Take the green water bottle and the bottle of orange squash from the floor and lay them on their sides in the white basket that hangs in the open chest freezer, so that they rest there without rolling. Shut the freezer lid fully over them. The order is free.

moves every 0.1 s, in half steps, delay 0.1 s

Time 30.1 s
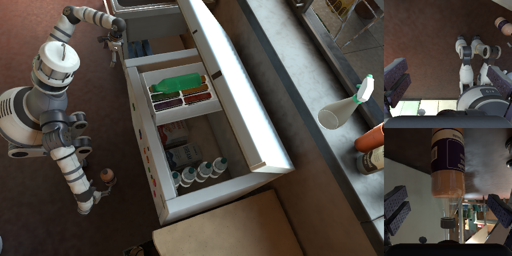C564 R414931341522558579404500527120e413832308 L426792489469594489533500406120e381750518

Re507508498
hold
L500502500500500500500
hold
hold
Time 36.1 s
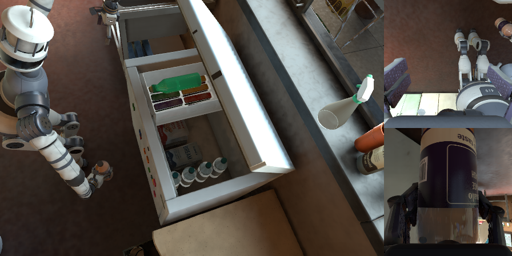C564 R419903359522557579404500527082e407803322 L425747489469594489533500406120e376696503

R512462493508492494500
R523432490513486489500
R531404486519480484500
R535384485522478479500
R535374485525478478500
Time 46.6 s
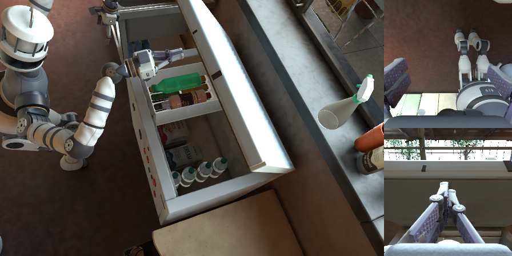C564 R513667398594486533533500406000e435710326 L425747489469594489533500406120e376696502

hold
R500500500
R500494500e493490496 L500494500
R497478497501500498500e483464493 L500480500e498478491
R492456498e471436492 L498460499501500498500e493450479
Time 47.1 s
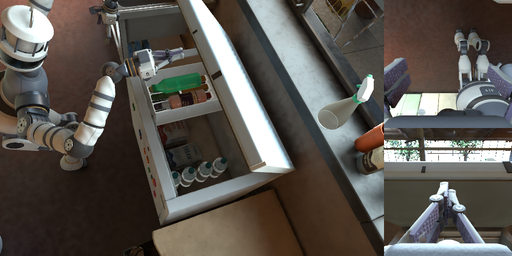C564 R513666398594486532533500406000e435709326 L425746489469594489533500406120e376696502

R490438497501500498500e464418494 L496442499e491428464
R493430496501500498500e463414500 L496434499e492420454
R495440497e467422499 L500440500501500498500e495426457
R497448497e471428500 L500448500e498434462
R500460500e475432501 L500458500e501440465
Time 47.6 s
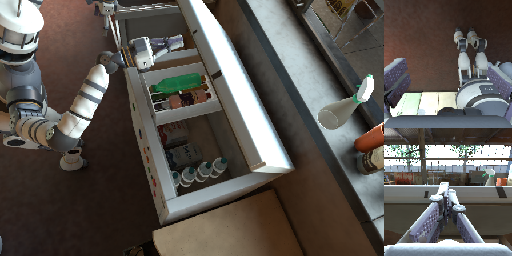C564 R511651397593483532533500406000e427691326 L425732489470595489533499406120e374680494

R506468502e474434503 L502466501e506444462
R512488503499500504500e478442504 L504480501501500502500e512456464
R515510506497500505500e488466505 L504500501e516478473
R511516505e497488503 L504508501499500502500e510494486
Re501500502
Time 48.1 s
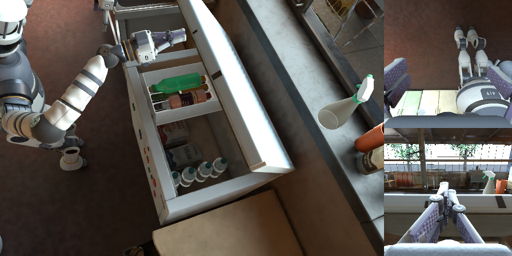C564 R513647398594486532533500405000e421676327 L425727489469594489533500406120e376669486

hold
hold
R502498501
R521496508
R540490515
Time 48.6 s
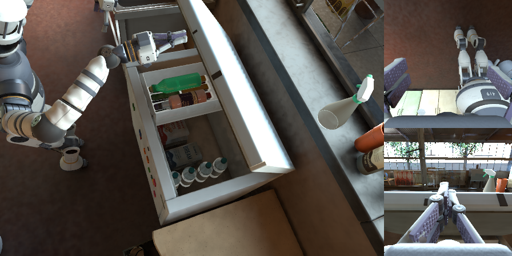C564 R514647398594486532533500406000e422677327 L425727489469594489533500406120e376669485

R560484522
R575482529
R583484531
R581486530
R565488526
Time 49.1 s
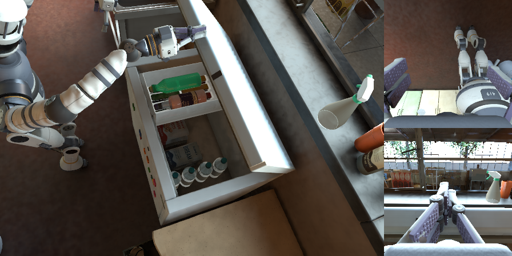C564 R531644404594487533533500406000e427676343 L425727489469594489533500406120e376669485

R549496519
R527510509
R510524501500500500500
R497528495499500504500
R488534492497500510500 L500500500
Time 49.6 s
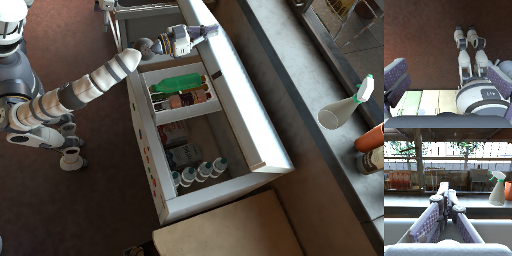C564 R539645407593486533533500406000e431681358 L425727489469594489533500406120e376669485

R478550490493502517500
R468566487491502525500
R455586482487500532500
R448602480486500538500e481492426
R446614477486500538500
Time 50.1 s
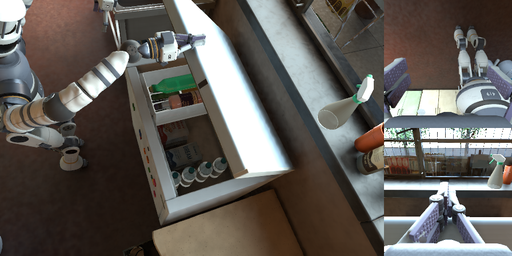C564 R526658403594507533533500406000e425675341 L424727489469594489533500406120e377669486

R446618477486500536500
R448614478487500534500e489512441
R440604476487500532500e501528442
R440606476487500532500e508536448
R444604479490500530500e503530457
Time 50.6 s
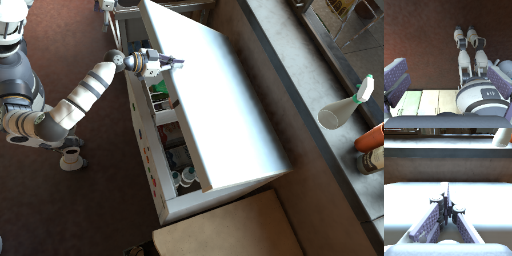C564 R513682398589534531533500406000e423677329 L425727489469594489533500406120e376669486

R446608479490500528500
R448612480488500528500
R451616481488500528500
R457616482488500528500
R462620486490500528500e510528484
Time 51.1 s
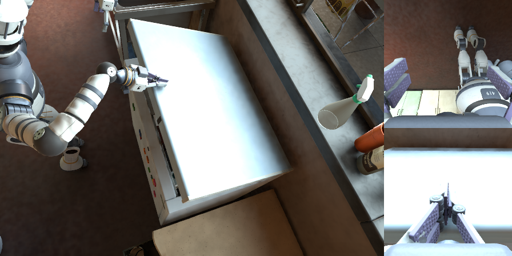C564 R500707393579555527533500405000e422683320 L425727489469594489533500406120e376669485

R466620487491500527500
R472620488492500523500
R476618489493500517500
R479606492494500513500
R483590493495500509500
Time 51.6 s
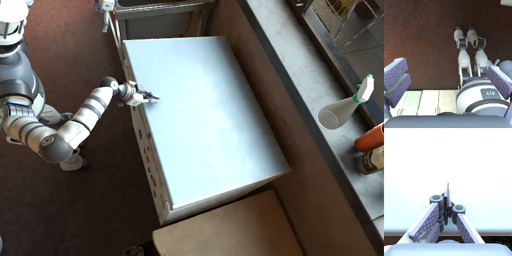C564 R493735391568570523532500405000e425690316 L425727489469594489533500406120e376669485

R488572497497498510500e514524502
R493560496498500508500e513524499
R497544497
R496532499499500504500
R498516501
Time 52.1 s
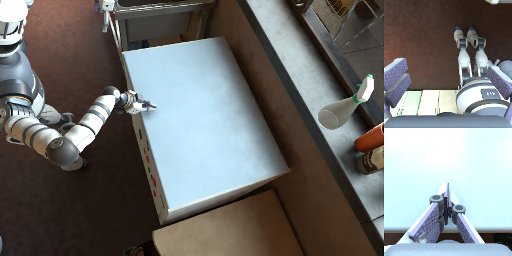C564 R491751390564574522532500405000e428695316 L425727489469594489533500406120e376669485

hold
hold
R486484496501500498500
R473460491501500496540
R462432486502500492540
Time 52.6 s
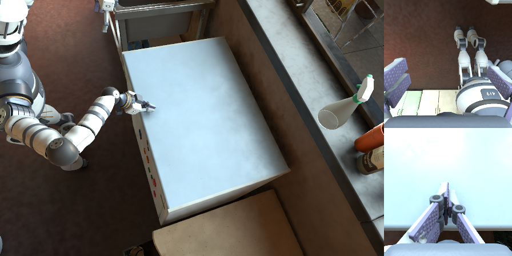C564 R489750389564574522533500405000e428695316 L425727489469594489533500406120e376669485

R457422484502500492540
R459428485502500494540e475500468
R466436487501500496540e483508473
R474450489501500496540e489510480
R479462492501500496540e493508488
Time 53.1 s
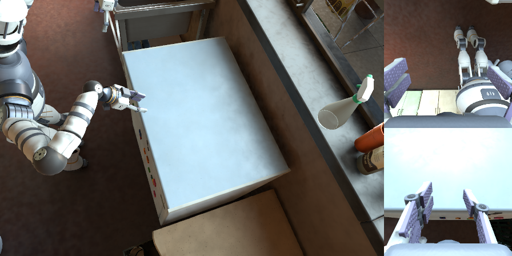C564 R480733386568569524533500406063e421694308 L425727489469594489533500406120e376669485

R488478497501500498540e498506493
R496490499500500500528e501504498
hold
hold
hold
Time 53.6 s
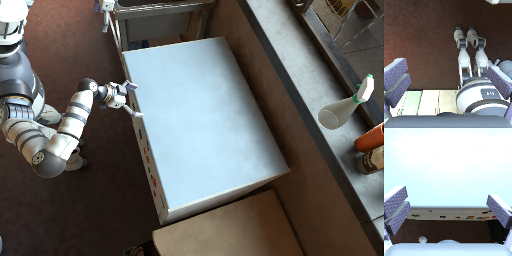C564 R478729385569569524533500406120e420695307 L425727489469594489533500406120e376669485

hold
hold
hold
hold
hold
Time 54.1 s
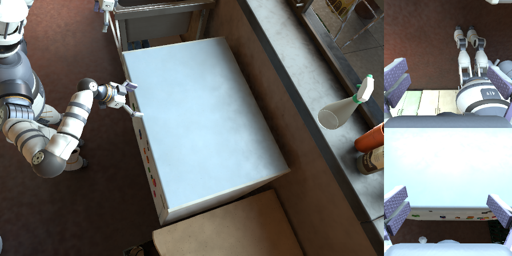C564 R477729385569569524533500406120e420695307 L425727489469594489533500406120e376669485

hold
hold
hold
hold
hold
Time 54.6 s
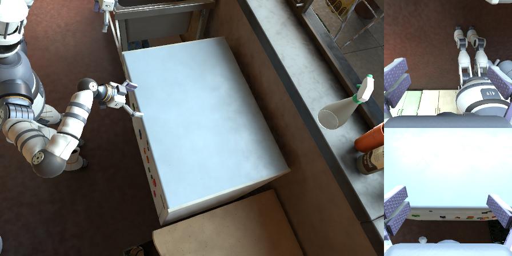C564 R477729385569569524533500406120e420695307 L425727489469594489533500406120e376669485

hold
hold
hold
hold
hold
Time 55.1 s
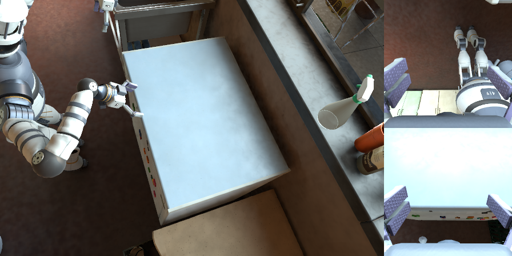C564 R477729385569569524533500406120e420695307 L425727489469594489533500406120e376669485

done
